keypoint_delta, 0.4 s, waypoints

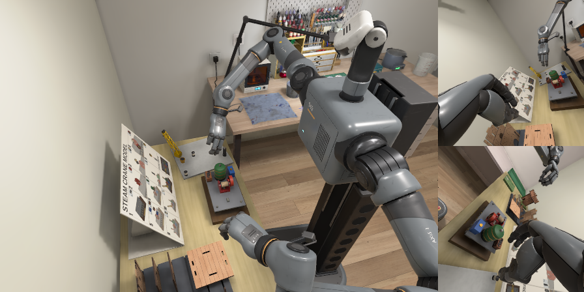R -35 763 834, -36 93 -2, 4 0 -100, 57, tips 17 10 123, 27 84 124, 6 84 124, -13 40 66. L 40 651 366, -25 91 33, 63 41 -66, 4, tips 17 -36 124, 24 -57 124, 6 -56 125, -13 -57 121. Base. Camera 948, -1 68 74, 100 1 0

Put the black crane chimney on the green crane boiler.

R530518598476491491488492492t500500500i500500500m500500500r500500500 L500500500503502497497499502t500500499i500500500m500499500r499499500 B500500500
